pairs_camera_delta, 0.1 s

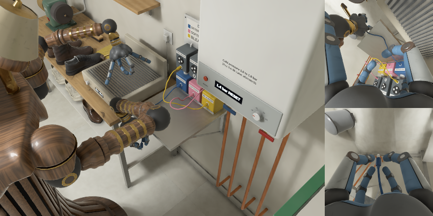R -122 205 1743, 43 79 43, 36 -59 73, 40, tips 0 -30 179, 30 0 179, 0 30 179, -30 0 179. L -186 -191 1709, 35 88 32, -52 -10 85, 29, tips 0 24 163, 144 0 160, 0 -24 163, -146 0 158. Base. Camera 2115, -4 -71 -70

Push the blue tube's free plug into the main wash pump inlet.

R: position x=+0 y=-1 z=+0 rotation rx=+0.1 ry=+0.0 rz=-0.1 grip=-3 thumb thumb_x=+0 thumb_y=+3 thumb_z=+0 index index_x=-3 index_y=+0 index_z=+0 middle middle_x=+0 middle_y=-2 middle_z=+0 ring ring_x=+3 ring_y=+0 ring_z=+0 | L: position x=+0 y=+0 z=+0 grip=+1 thumb thumb_x=+0 thumb_y=+0 thumb_z=+0 index index_x=+3 index_y=+0 index_z=-2 middle middle_x=+0 middle_y=+0 middle_z=+0 ring ring_x=+1 ring_y=+0 ring_z=+0 | base forward=+0 left=+0 turn_left=+0.0
